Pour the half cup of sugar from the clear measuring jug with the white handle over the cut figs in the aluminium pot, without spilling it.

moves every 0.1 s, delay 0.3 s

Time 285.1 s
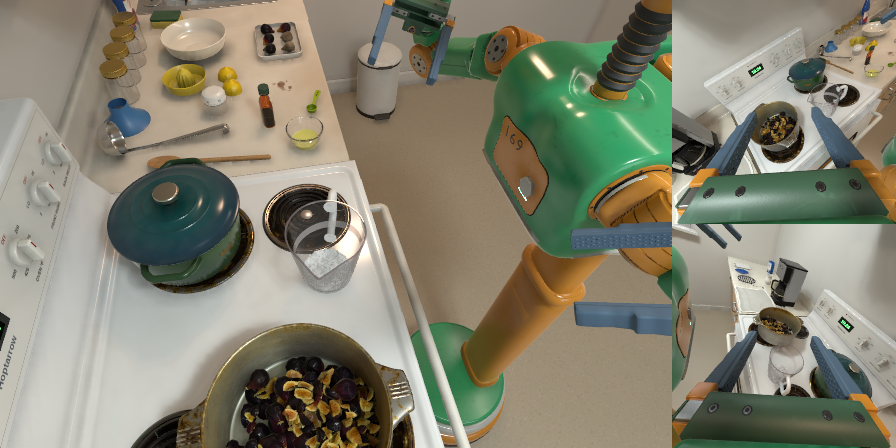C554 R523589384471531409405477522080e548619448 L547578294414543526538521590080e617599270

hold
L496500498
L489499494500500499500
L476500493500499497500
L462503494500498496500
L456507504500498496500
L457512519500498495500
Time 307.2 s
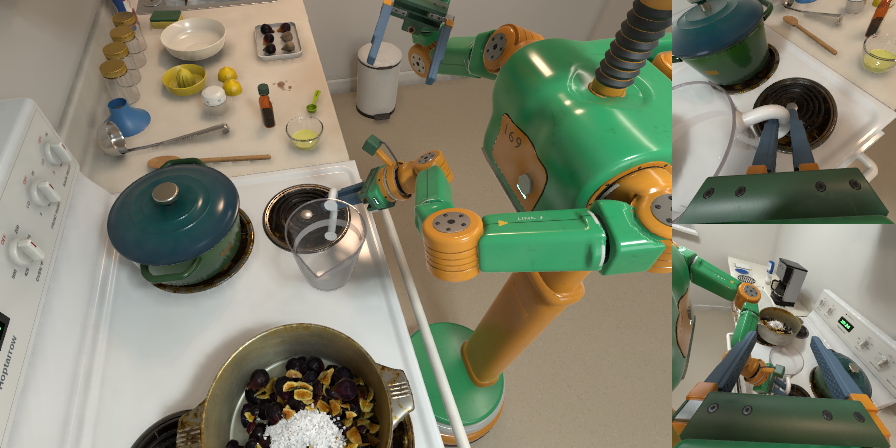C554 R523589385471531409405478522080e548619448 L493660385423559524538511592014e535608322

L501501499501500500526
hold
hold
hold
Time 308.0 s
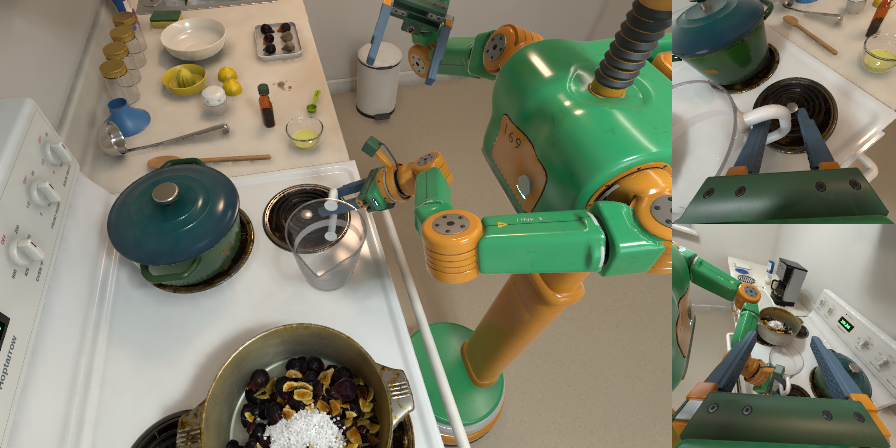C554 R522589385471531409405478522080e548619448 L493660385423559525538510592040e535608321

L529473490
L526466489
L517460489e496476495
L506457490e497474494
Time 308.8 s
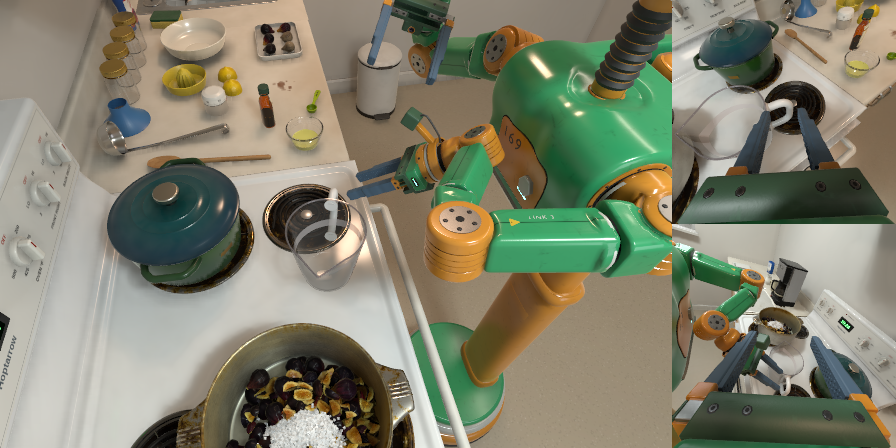C554 R523589385471531409405478522080e548619448 L506637378424559525538510592040e533595315

L501497499
hold
hold
hold
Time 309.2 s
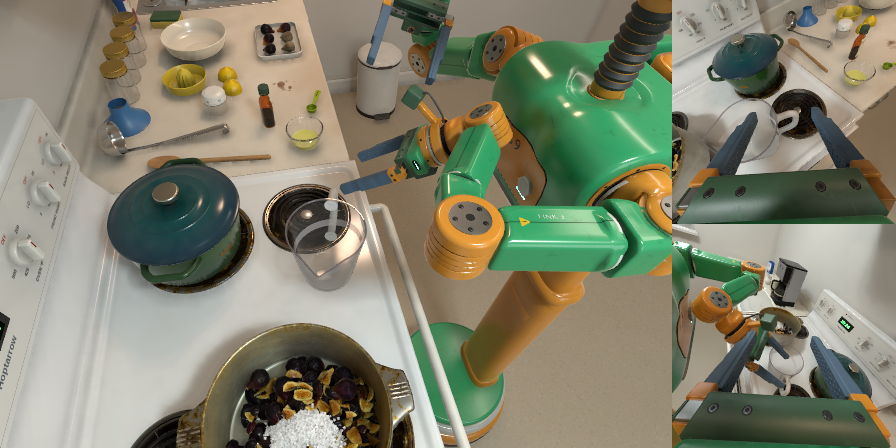C554 R522589385471531409405478522080e548619448 L505631377423559524537510592080e533593314

hold
hold
hold
L501500498
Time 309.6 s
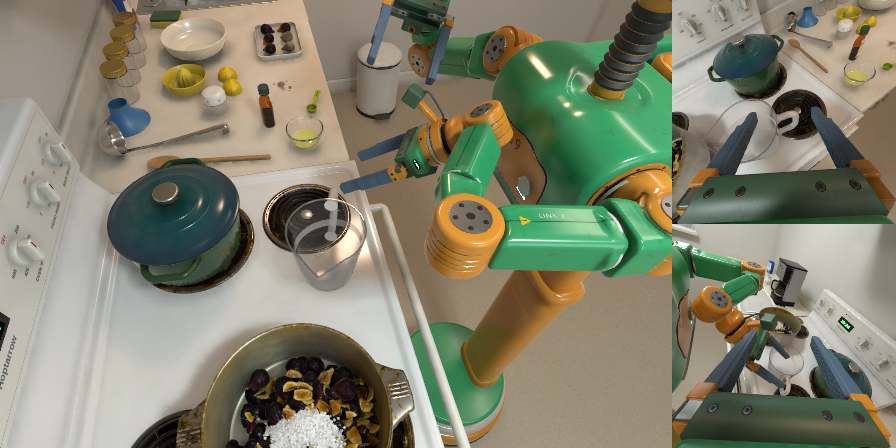C554 R522589385471531409405478522080e548619448 L505630377423559524537510592080e533593314

L501500497
hold
hold
hold
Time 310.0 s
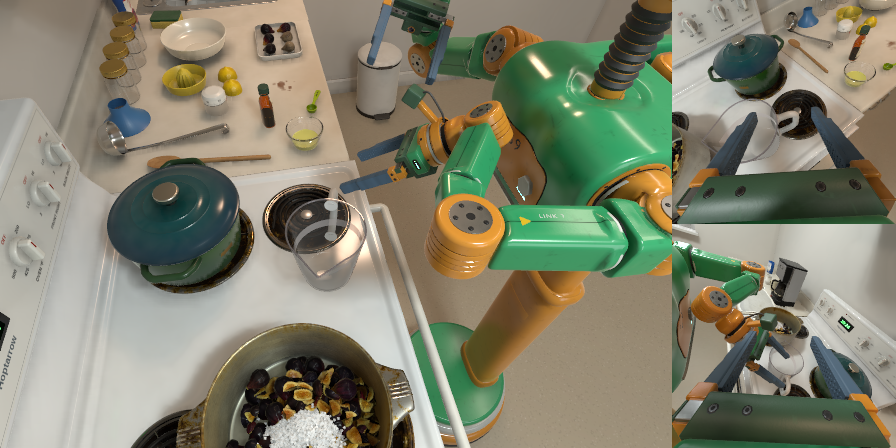C554 R522589385471531409405478522080e548619448 L505630377423559524537510592080e533593313

hold
hold
hold
hold
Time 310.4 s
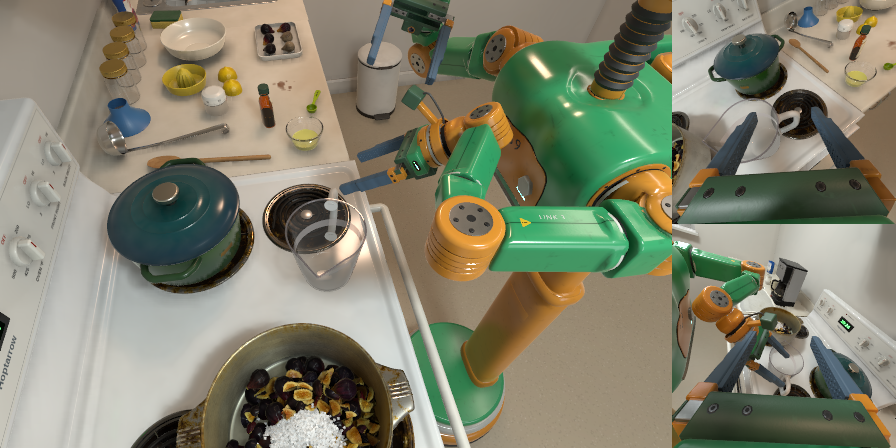C554 R522589385471531409405478522080e548619448 L505631377423559524537510592080e533593313

hold
hold
hold
hold
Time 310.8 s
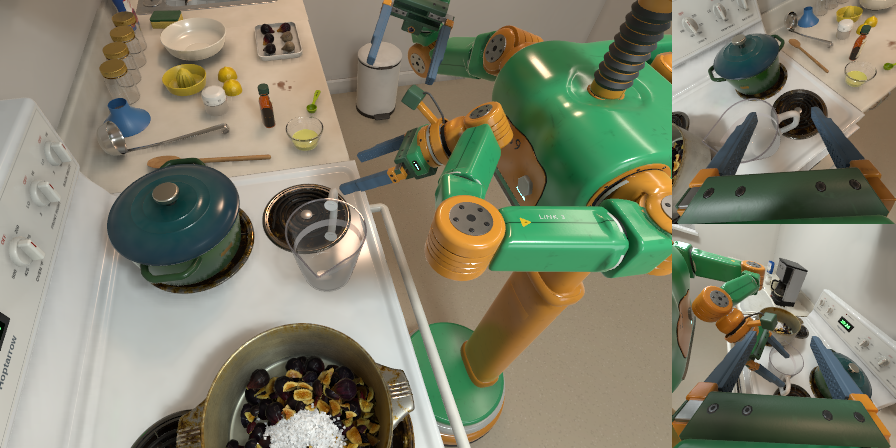C554 R522589385471531409405478522080e548619448 L505631377423559524537510592080e533593313

hold
hold
hold
hold
